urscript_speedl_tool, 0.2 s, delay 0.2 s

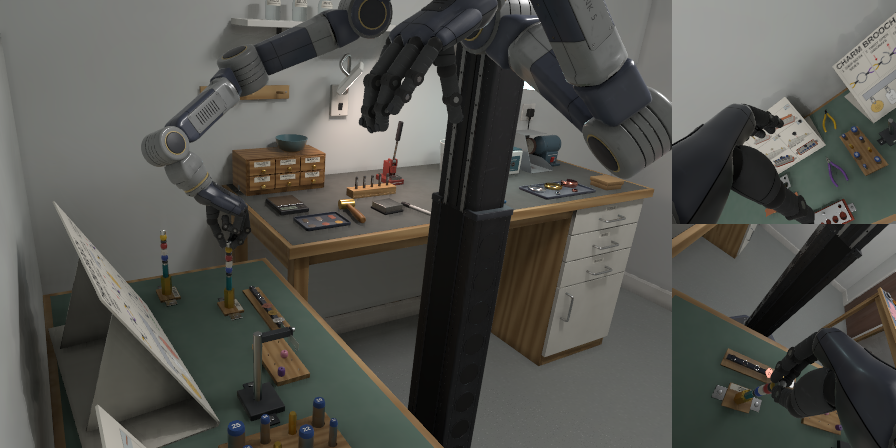R -204 456 1050, -1 100 0, 95 1 33, 2, tips 14 38 124, 23 53 125, 6 57 125, -9 40 58, -21 40 53. L 93 103 616, 0 100 0, 88 0 47, 96, tips 15 12 123, 21 -106 124, 4 -106 125, -13 -107 122, -28 -104 102. Base. Camera 617, 2 36 93, 100 -5 0

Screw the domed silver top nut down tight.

speedl(in_tool([0.005, 0.000, -0.001, 0.01, 0.02, 1.92]), a=5) # right
rq_move(255) # right
set_thumb([0.000, 0.000, 0.000]) # right
set_index([0.000, 0.000, 0.000]) # right
set_middle([0.000, 0.000, 0.000]) # right
set_ring([-0.005, 0.003, -0.003]) # right
set_little([-0.002, 0.005, -0.003]) # right
speedl(in_tool([0.000, 0.000, 0.000, 0.00, 0.00, 0.00]), a=5) # left
rq_move(0) # left
set_thumb([0.000, 0.000, 0.000]) # left
set_index([0.000, 0.000, 0.000]) # left
set_middle([0.000, 0.000, 0.000]) # left
set_ring([0.000, 0.000, 0.000]) # left
set_little([0.000, 0.000, 0.000]) # left
set_base([0.000, 0.000, 0.00])
